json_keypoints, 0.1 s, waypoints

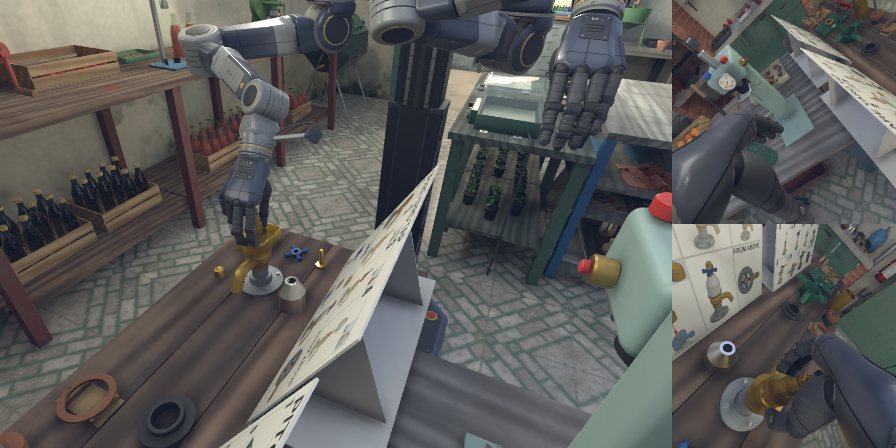R 542 -138 129, -1 0 -100, 99 16 -1, 45, tips 15 17 124, 23 77 126, 6 77 126, -10 40 66, -22 39 59. L 422 293 375, 0 0 -100, -100 0 0, 96, tips 15 12 123, 21 -106 124, 4 -106 125, -13 -107 122, -28 -104 102. Base. Camera 1022 224 546, -76 -32 -56, -41 91 4
{"right": {"points": [542.5, -138.8, 248.5, 509.5, -143.5, 128.7, 574.0, -133.3, 128.4], "thumb": [14.8, 16.5, 124.2], "index": [23.5, 76.8, 125.5], "middle": [6.3, 76.8, 125.6], "ring": [-9.7, 40.1, 65.8], "little": [-21.6, 38.9, 59.3]}, "left": {"points": [421.8, 292.2, 494.6, 363.6, 292.5, 374.7, 479.6, 292.5, 374.5], "thumb": [15.1, 12.0, 123.1], "index": [21.1, -105.7, 124.2], "middle": [4.0, -106.2, 125.3], "ring": [-12.5, -106.9, 121.5], "little": [-28.1, -104.4, 102.2]}, "base": [0.0, 0.0, 0.000]}

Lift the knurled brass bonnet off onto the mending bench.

{"right": {"points": [543.2, -139.8, 248.8, 510.9, -129.9, 129.0, 574.2, -148.1, 128.5], "thumb": [14.9, 16.1, 124.3], "index": [23.5, 77.2, 125.6], "middle": [6.2, 77.4, 125.6], "ring": [-9.8, 39.8, 65.7], "little": [-21.2, 39.0, 57.8]}, "left": {"points": [421.8, 292.9, 494.4, 363.6, 293.1, 374.4, 479.6, 293.1, 374.3]}, "base": [-0.5, 0.0, -0.001]}
